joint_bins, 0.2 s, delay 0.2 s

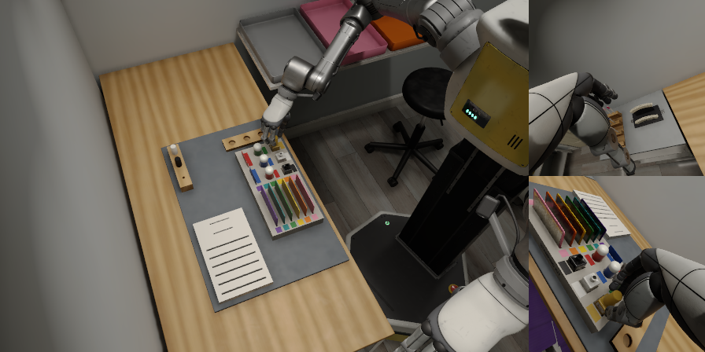R joints -34 61 -4 123 39 -34 15, 360 -496 92, 3 0 -100, 98 22 3, 27, tips 15 29 134, 26 72 136, 7 72 135, -11 44 71. L joints 72 58 -36 117 66 -102 62, 647 222 557, 0 0 -100, -100 0 0, 104, tips 9 10 133, 25 -112 135, 7 -113 135, -11 -113 131. Torso joints 868. Base. Camera 920 198 1156, -34 -46 -82, -81 59 0

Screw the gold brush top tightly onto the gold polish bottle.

146 137 130 112 218 98 17 66 128 128 128 128 128 128 128 128 128 128 128 128 128 128 128 129 128 128 128 255 128 128 128 128 128 128 128 128 128 128 128 128 128 128 128 128
